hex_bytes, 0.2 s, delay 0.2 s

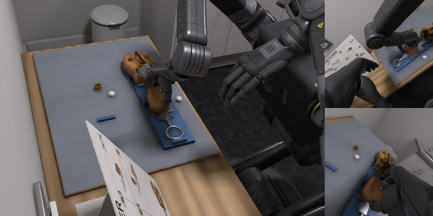R 54 647 713, 1 100 1, -38 0 93, 36, tips 15 11 124, 15 80 125, 7 45 63, -10 43 56, -22 42 51. L 239 509 596, 0 100 0, 95 0 30, 96, tips 15 12 123, 21 -106 124, 4 -106 125, -13 -107 122, -28 -104 102. Camera 718, 6 70 71, 100 -9 0

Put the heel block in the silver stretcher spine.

7F77FE7AE8008008008F78027CC8008008368018008008008008008008008008008027FB801800800800000800800800800800800800800800800800800800800800
